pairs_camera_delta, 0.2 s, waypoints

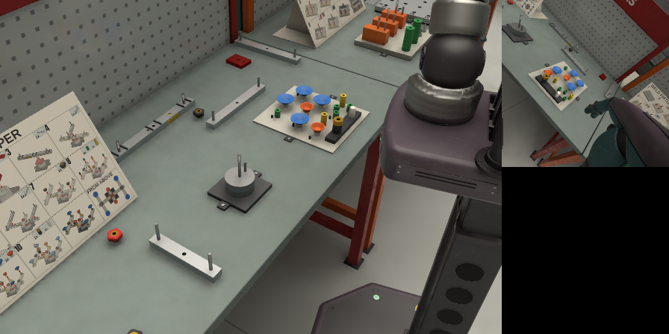R 546 -348 1352, 0 76 65, -94 -22 26, 96, tips 15 -12 123, 24 105 124, 6 106 125, -10 40 66, -21 39 60. Base. Camera 909, 0 -76 -65

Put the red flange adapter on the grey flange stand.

position x=+0 y=+0 z=+0 thumb thumb_x=+0 thumb_y=+0 thumb_z=+0 index index_x=+0 index_y=+0 index_z=+0 middle middle_x=-1 middle_y=+0 middle_z=+0 ring ring_x=+0 ring_y=+0 ring_z=+0 little little_x=+0 little_y=+0 little_z=+0 | base forward=+22 left=-55 turn_left=+0.0
